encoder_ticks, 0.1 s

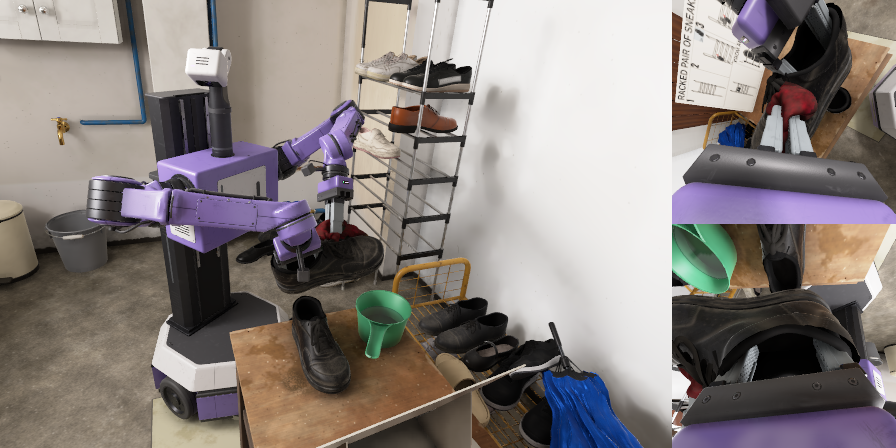R joints 129 49 55 98 -2 -94 -85, 450 -150 762, -28 51 -82, -59 -76 -27, 77. L joints 132 22 71 98 103 60 -61, 490 -71 836, 33 -46 -82, -80 32 -50, 11. Torso joints 419. Base. Camera 951 -834 1277, -46 77 -43, 84 54 6
3518,2602,2669,3161,2022,981,1086,77,3551,2294,2854,3163,3223,2729,1351,11,419,0,0,2048

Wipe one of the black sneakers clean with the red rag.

3516,2617,2695,3184,1964,1022,1069,94,3528,2315,2856,3133,3238,2748,1278,6,419,0,0,2048
